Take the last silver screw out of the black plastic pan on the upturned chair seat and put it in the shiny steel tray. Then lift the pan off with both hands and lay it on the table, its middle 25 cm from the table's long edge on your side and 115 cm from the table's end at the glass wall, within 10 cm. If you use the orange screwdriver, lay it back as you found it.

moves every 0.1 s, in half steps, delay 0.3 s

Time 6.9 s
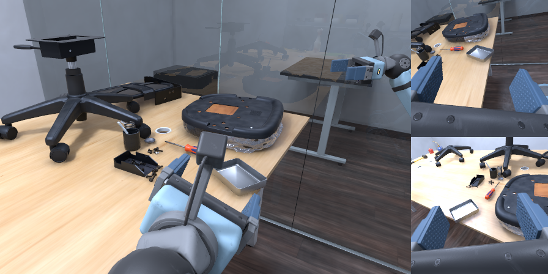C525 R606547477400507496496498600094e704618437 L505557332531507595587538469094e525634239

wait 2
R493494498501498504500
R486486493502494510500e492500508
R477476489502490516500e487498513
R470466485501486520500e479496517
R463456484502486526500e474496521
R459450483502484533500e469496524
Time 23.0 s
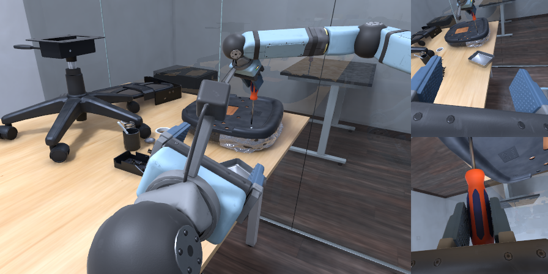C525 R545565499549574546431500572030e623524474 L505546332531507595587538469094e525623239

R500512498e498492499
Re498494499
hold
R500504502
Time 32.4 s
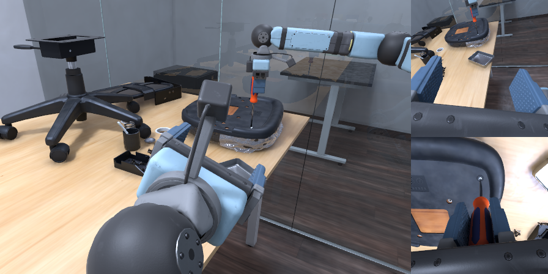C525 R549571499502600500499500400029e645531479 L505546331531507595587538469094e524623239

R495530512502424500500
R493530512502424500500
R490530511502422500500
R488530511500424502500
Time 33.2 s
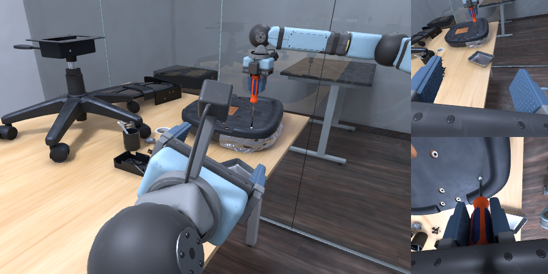C525 R547571502502600502591499458029e643531479 L505546332531507595587538469094e525622238

R486530503501426504500e502510501
R493528504500440502500e504510501
R499522502502456500500e498504500
R499522502501476498500e502504500
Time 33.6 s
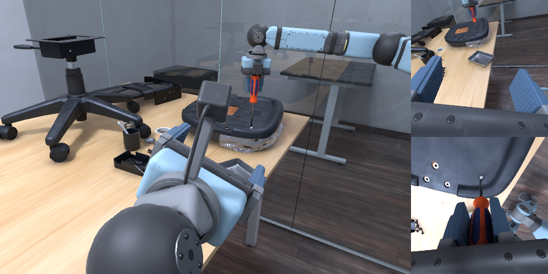C525 R544572502499600503599501514029e642531479 L505546332531507595587538469094e524623239

hold
hold
hold
R500512502500500500500
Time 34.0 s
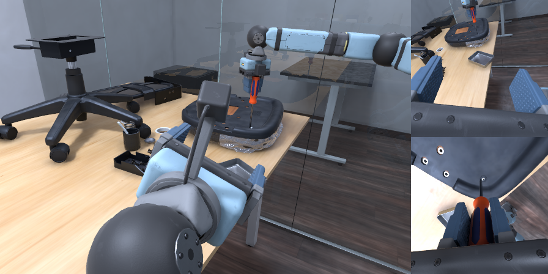C525 R543572502498600503594501534029e642531479 L505546332531507595587538469094e525623239

R498504500
R498492499
R500484498500504500500
R504482501500522500500
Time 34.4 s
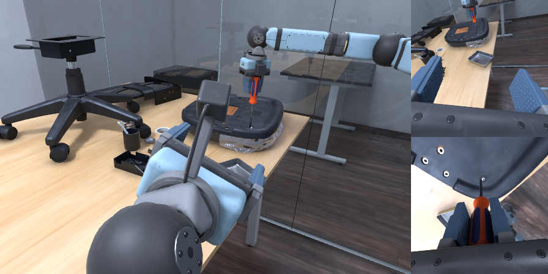C525 R543572502498600503594501534029e642531479 L505546332531507595587538469094e525623239

R507490504500544498500
R509498504498572499500e500492500
R511502502498592499500
R512500499500600498500
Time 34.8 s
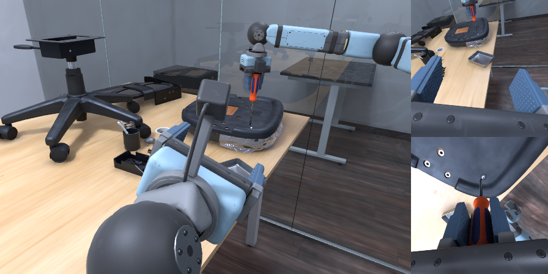C525 R544569502499600503599501517029e642530479 L505546332531507595587538469094e525623239

R511500495500602500500
R511500493500602500500e511498502
R510500491500602500500e508494500 Le504498499
R508500490500602500500e506498501
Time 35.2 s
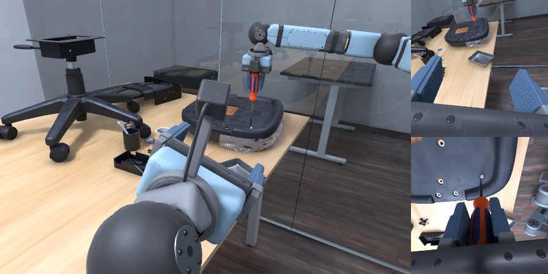C525 R547570502501600502584500446029e644530479 L505546332531507595587538469094e524623239

R506502490498604499500e502500500
R502500489498604500500e500494500
R501500487500602500500
R499500488500602500500
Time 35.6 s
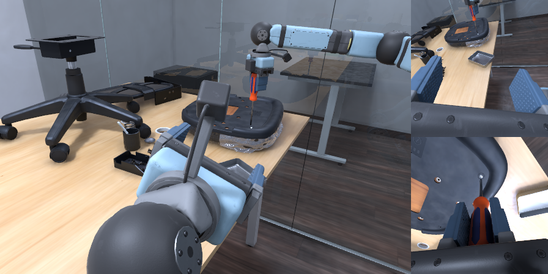C525 R548570500502600500521500402029e645530479 L505546332531507595587538469094e524623239

R498502490500604500500
R494502491498604500500e500500500
R491500490498602500500e494492499
R490500492500602500500
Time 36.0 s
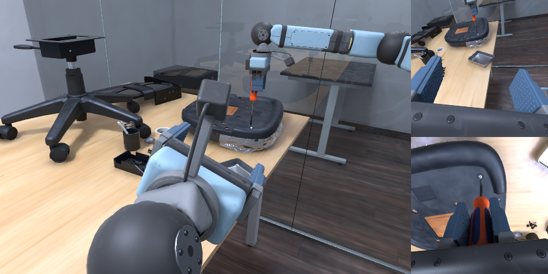C525 R548570497502600499445500416029e645530479 L505546332531507595587538469094e524623239

R490500494500604500500
R489500497500602500500
R487502499500602500500e489494498
R488500501500604500500e489490498
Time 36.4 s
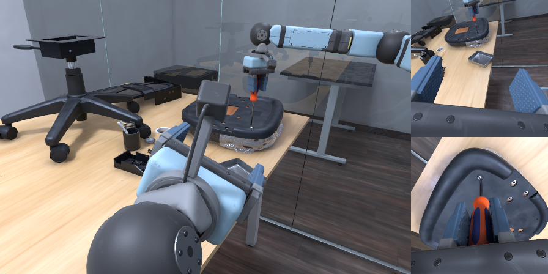C525 R546570496500600497402500480029e644530479 L505546332531507595587538469094e524623239

R488498503500604500500e496496499
R491500506500602500500e494498499
R492502508500598500500e496500499
R494500508500582500500e496498499
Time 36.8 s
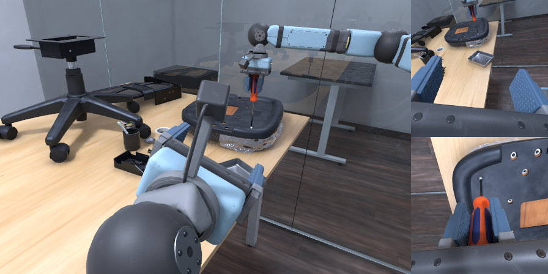C525 R543570496498600498417500556029e642529479 L505546332531507595587538469094e524623239

R495500505500558500500
R499500502500530500500
R500500500500510500500
hold
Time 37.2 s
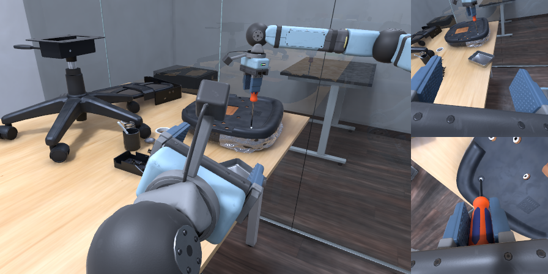C525 R542570497497600499464500593029e641528479 L505546332531507595587538469094e525623239

hold
R500500502502500500500
R501500504501500498500
R500502502
R500504500
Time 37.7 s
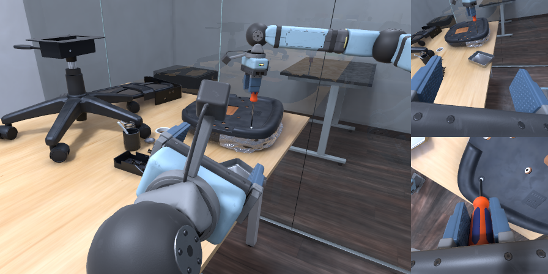C525 R542571498497600499469500595029e641528479 L505546332531507595587538469094e525623239

R502506500
R502508500
hold
hold
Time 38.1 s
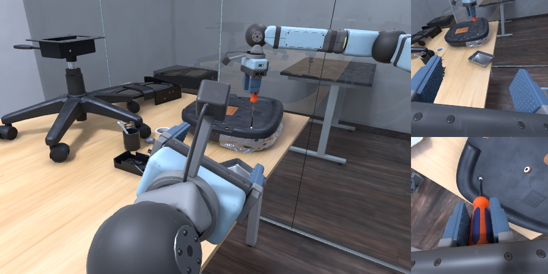C525 R542571498498600500469500595029e641529479 L505546332531507595587538469094e525623239

hold
hold
hold
hold
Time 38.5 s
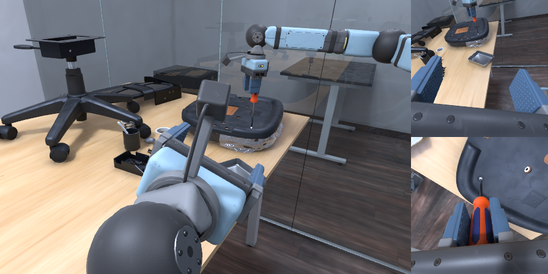C525 R542571498498600500469500595029e641529479 L505546332531507595587538469094e525623239

R500510502
R500514500
R500516500500492500500
R500516500500482500500
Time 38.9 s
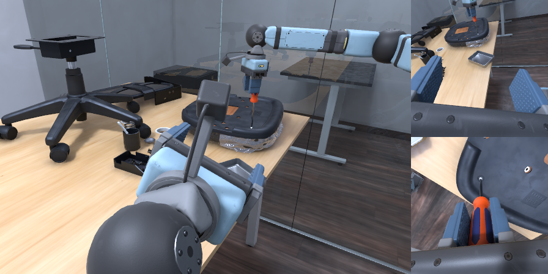C525 R542571498498600500469500595029e641529479 L505546332531507595587538469094e525623239

R502516500498466500500
R503516497498452500500
R505516497498438500500e504500501
R505514497500426500500
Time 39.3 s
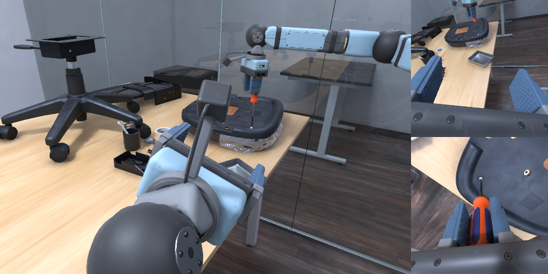C525 R542571497498600500455499590029e641529479 L505546332531507595587538469094e525623239

R507512496500416500500
R508512498500412500500
R508510500500426500500
R506510501500442500500e504498501
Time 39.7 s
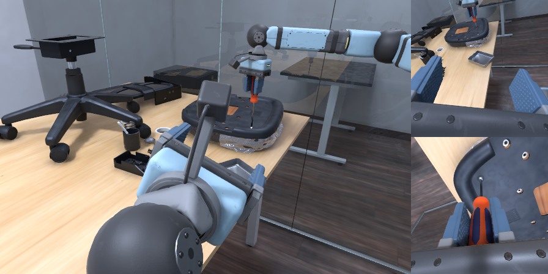C525 R544571496499600499416500554029e642529479 L505546332531507595587538469094e524623239

R507510502500434500500
R509510504500416500500
R510510506500408500500
R510510506500408500500e506500501
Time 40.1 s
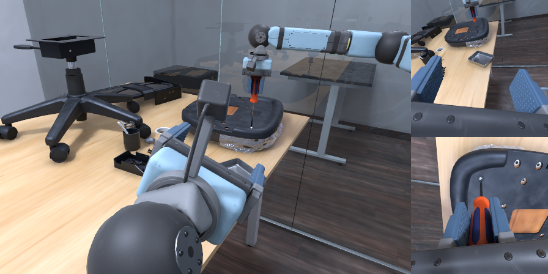C525 R545571495500600498400500504029e644529479 L505546332531507595587538469094e524623239

R508510508500408500500e508498500 Le502498500
R506510509500406500500e504502501
R505510511500406502500e504500501
R505510511500408502500
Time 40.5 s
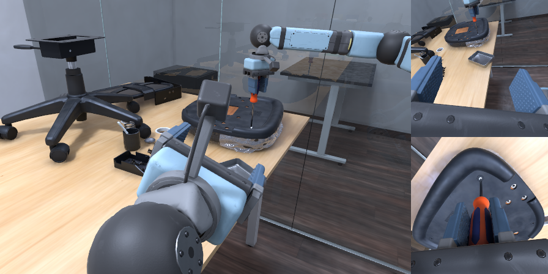C525 R547571496502600498420500439029e645530479 L505546332531507595587538469094e524623239

R503510512502408501500
R499510513500406502500
R497510513500406502500
R497508513500406502500e498498500
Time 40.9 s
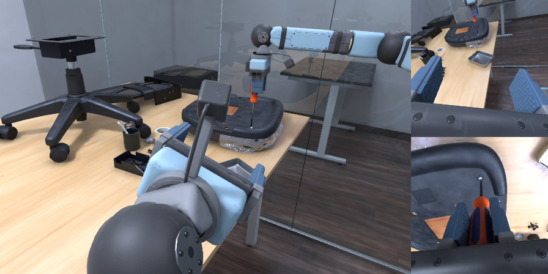C525 R549571498503600500478500402029e646530479 L505546332531507595587538469094e525623239

R495508512500408502500e500498500
R492508510500408502500e494500499
R492508508502406501500e492500500
R490508509502406501500e494502499
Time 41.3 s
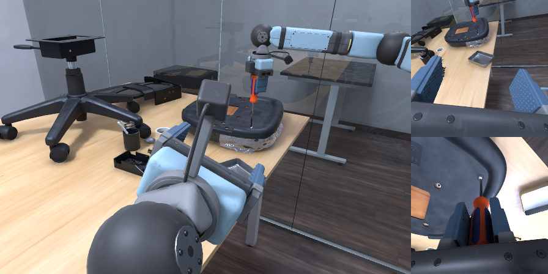C525 R548571501502600500546499411029e645530479 L505546332531507595587538469094e525623239

R489508507500408502500e494504499 Le506496499
R489508505500408502500e496506501
R488508501500406502500e492500500
R488510501500408502500
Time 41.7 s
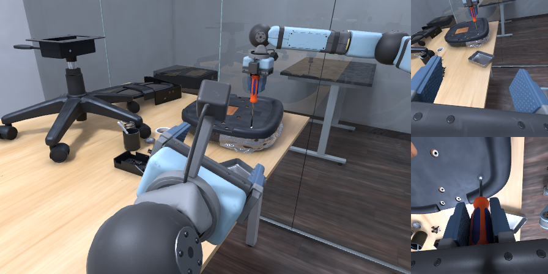C525 R547571502501600502592499462029e643530479 L505546332531507595587538469094e524623239

R490508500500426500500
R492510500500448500500
R496510499500470502500
hold
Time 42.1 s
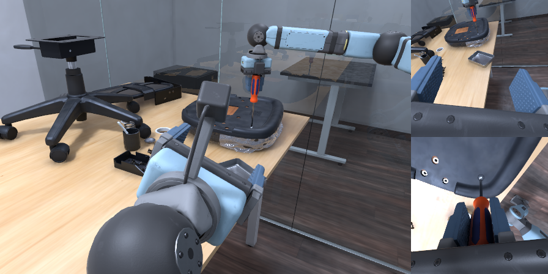C525 R544571502501600502597499525029e642530479 L505546332531507595587538469094e524623239

hold
R499510502
hold
hold
